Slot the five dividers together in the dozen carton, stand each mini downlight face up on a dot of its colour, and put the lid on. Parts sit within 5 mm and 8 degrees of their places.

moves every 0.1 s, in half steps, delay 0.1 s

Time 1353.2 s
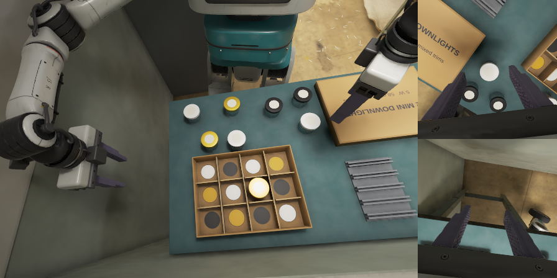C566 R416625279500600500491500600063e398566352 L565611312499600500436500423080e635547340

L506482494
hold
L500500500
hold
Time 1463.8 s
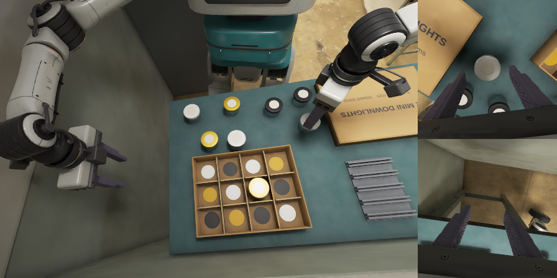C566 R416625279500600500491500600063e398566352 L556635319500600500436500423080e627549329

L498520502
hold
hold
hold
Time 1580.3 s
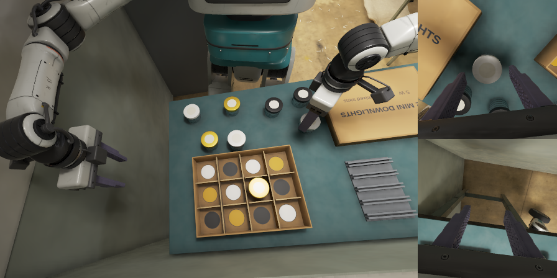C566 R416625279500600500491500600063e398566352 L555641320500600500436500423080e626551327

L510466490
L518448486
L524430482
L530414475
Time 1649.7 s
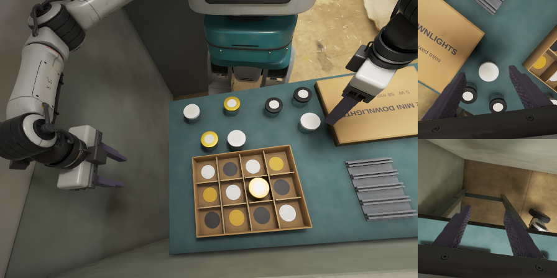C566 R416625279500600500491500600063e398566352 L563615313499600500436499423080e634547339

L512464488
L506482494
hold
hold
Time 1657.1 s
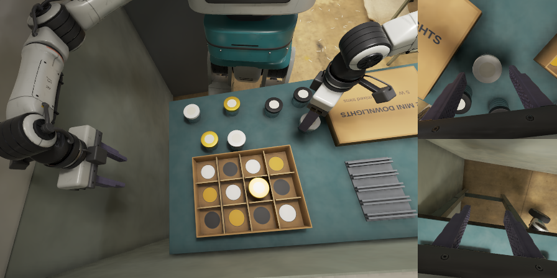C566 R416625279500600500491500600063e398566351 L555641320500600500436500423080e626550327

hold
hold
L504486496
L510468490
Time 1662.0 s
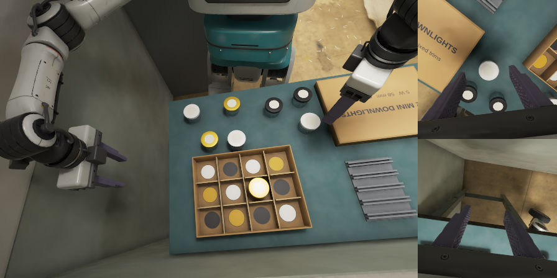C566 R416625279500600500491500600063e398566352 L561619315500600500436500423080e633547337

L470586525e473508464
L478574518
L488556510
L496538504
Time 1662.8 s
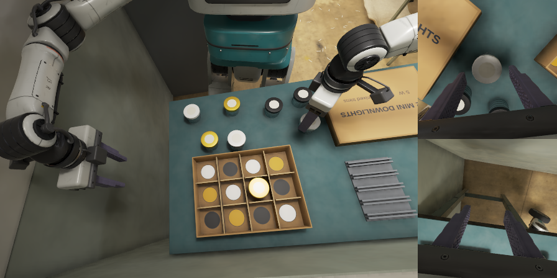C566 R416625279500600500491500600063e398566352 L555641320500600500436501423080e626551327

L506484494
L512466490
L518446486
L522430480
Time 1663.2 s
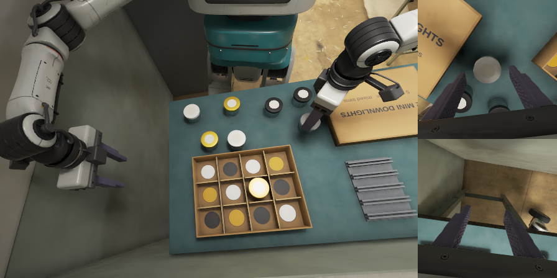C566 R416625279500600500491500600063e398566352 L556636318500600500436500423080e628550329

L528414476
L532406473e525484538
L530412475e517482530
L526426480e508484520
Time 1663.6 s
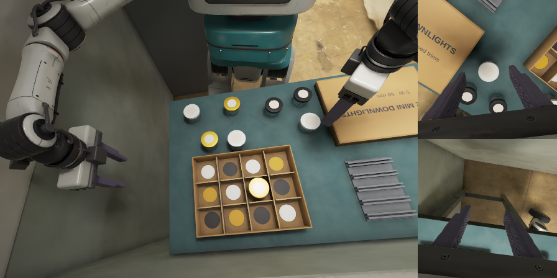C566 R416625279500600500491500600063e398566352 L563617313500600500436500423080e633548337

L520446484
L512464490
L506482496
L502494498
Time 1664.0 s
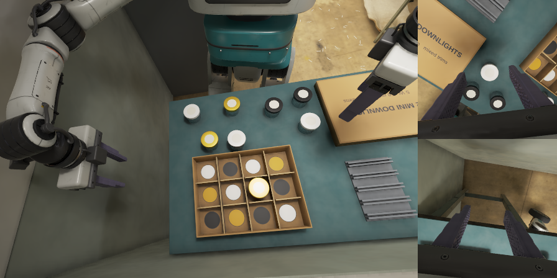C566 R416625279500600500491500600063e398566352 L566606310500600500436500423080e635546340

hold
hold
L494516504
L486534512
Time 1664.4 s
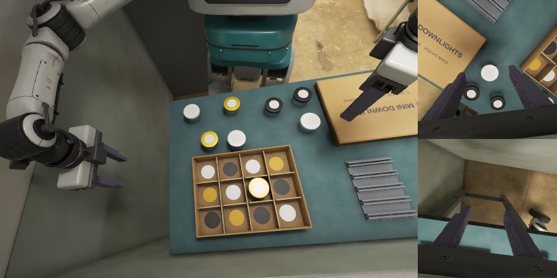C566 R416625279500600500491500600063e398566352 L566606310500600500436500423080e635545340

L478554518
L470570525
L466584529
L466592529e477506466
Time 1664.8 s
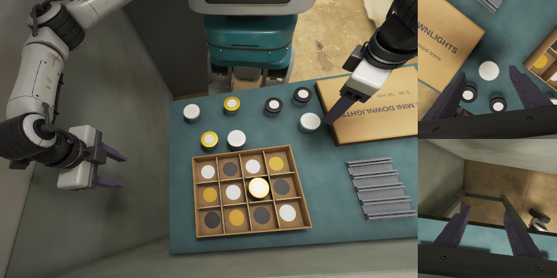C566 R416625279500600500491500600063e398566352 L561619315501600500436501423080e633547337

L472586524e475508466
L478572518e477512468
L486556510e486516476
L494540504e492512486
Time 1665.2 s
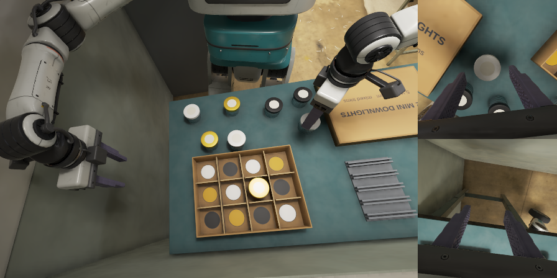C566 R416625279500600500491500600063e398566351 L555637320501600500436501423080e627549329

L498520500
hold
L500500500
hold
L502496500
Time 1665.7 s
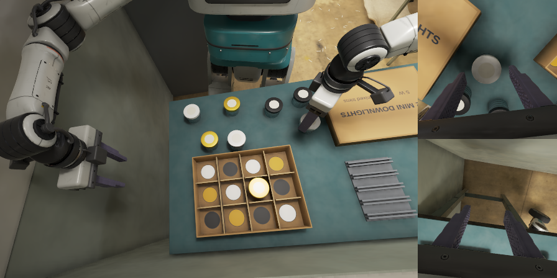C566 R416625279500600500491500600063e398566351 L555641320500600500436500423080e626550327

L506484496
L510468492
L518448486
L524430480
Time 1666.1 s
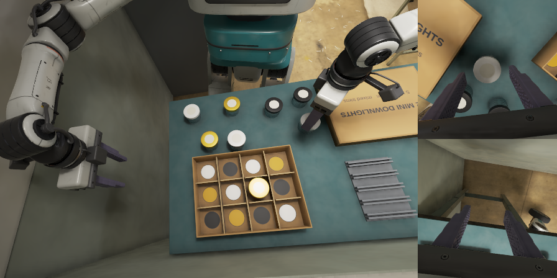C566 R416625279500600500491500600063e398566352 L556636318500600500436500423080e628550329

L528414476
L532406473500500500500e523484538
L530412475
L526424480
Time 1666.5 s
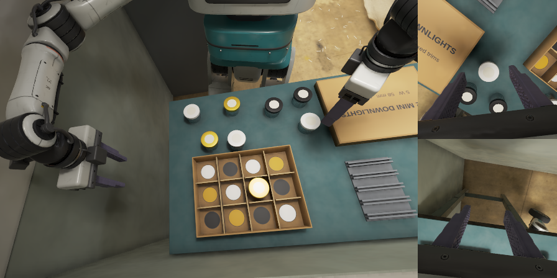C566 R416625279500600500491500600063e398566352 L563617313499600500436499423080e634548337

L518446484
L512464488
L506482496
hold
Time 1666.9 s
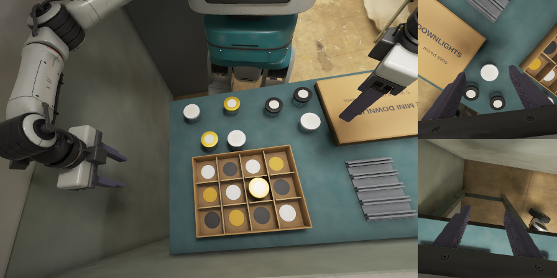C566 R416625279500600500491500600063e398566352 L566606310500600500436500423080e635546340

hold
hold
L494516504
L486534510
L478554518
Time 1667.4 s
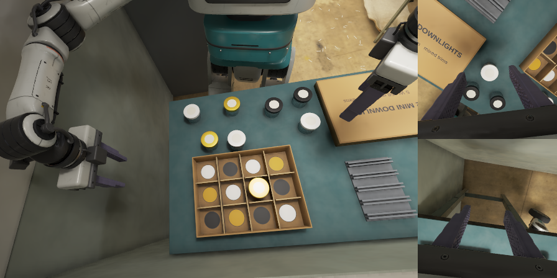C566 R416625279500600500491500600063e398566352 L566607311500600500436500423080e635546340

L470570525e490502482
L466584529e484502474
L464590529e477506464
L470586525e475512462
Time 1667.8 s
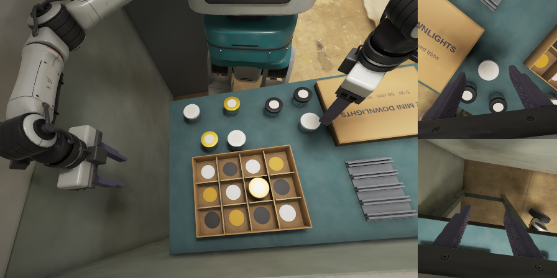C566 R416625279500600500491500600063e398566351 L560622315500600500436500423080e632547335

L480574518e477514468
L488556510
L494538506
L498520502
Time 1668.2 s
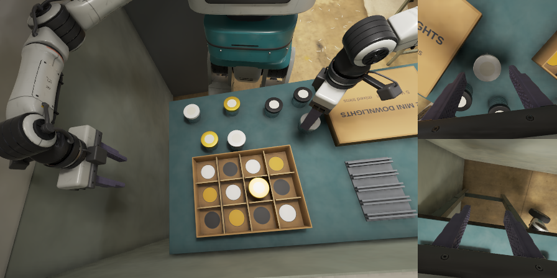C566 R416625279500600500491500600063e398566351 L555638320500600500436500423080e626549328

hold
hold
hold
L506486496
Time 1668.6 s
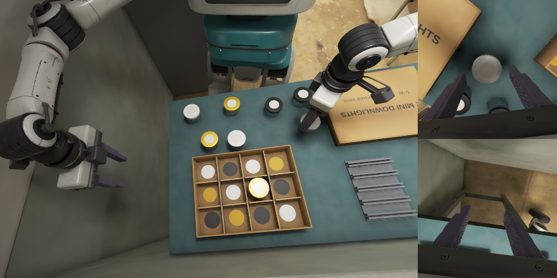C566 R416625279500600500491500600063e398566351 L555641320500600500436500423080e626550327

L512468492
L518446484
L524428480
L528414476
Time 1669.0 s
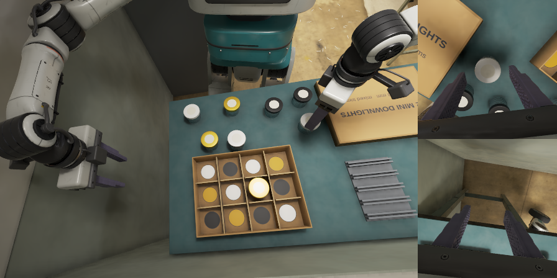C566 R416625279500600500491500600063e398566352 L558632317500600500436500423080e629550331

L532406473e521484536
L530412475e515480530
L526426480
L518446486
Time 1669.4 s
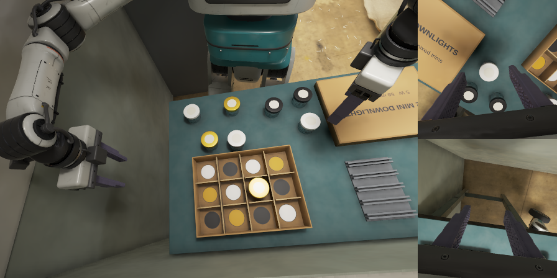C566 R416625279500600500491500600063e398566352 L564613312499600500436500423080e634547339

L512464490
L506482494
L502494498
hold
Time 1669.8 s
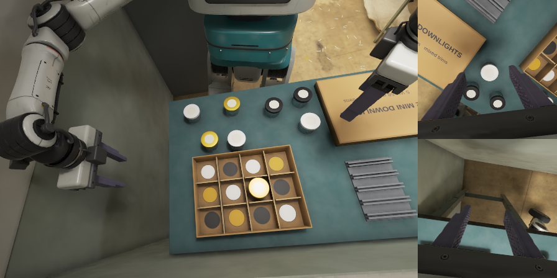C566 R416625279500600500491500600063e398566352 L566606310500600500436500423080e635546341

hold
L494516504
L486534510
L478554518
L470570525
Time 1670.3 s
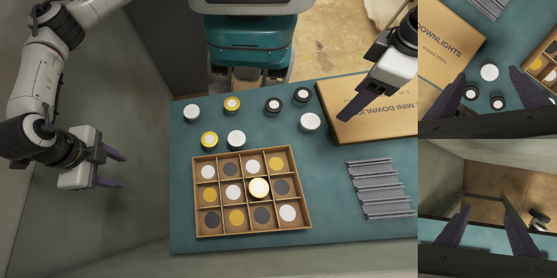C566 R416625279500600500491500600063e398566352 L565609311500600500436500423080e634546340

L466584529e482504472
L466592529e477504466
L472586524e475510464
L478574518e475514466
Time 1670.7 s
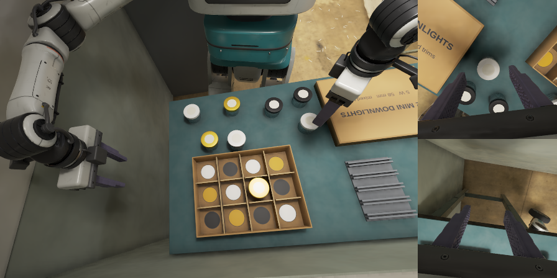C566 R416625279500600500491500600063e398566351 L558627317501600500436500423080e630547333

L488556510
L494538504
L498518502e502514496
L500506500e504512500
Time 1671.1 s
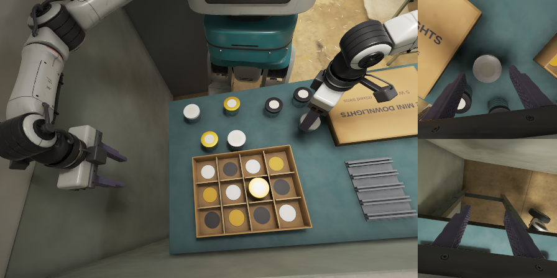C566 R416625279500600500491500600063e398566351 L555640320500600500436500423080e626550327

hold
hold
L504484496
L510466490
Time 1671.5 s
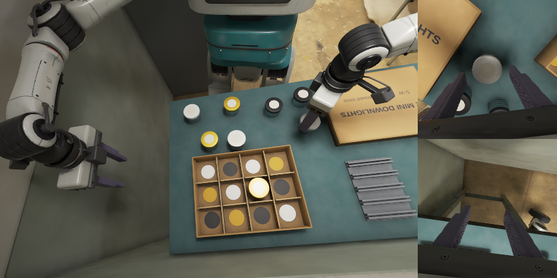C566 R416625279500600500491500600063e398566351 L555641320500600500436500423080e626551327

L518446486
L524430482
L530414475
L532406473e521482536
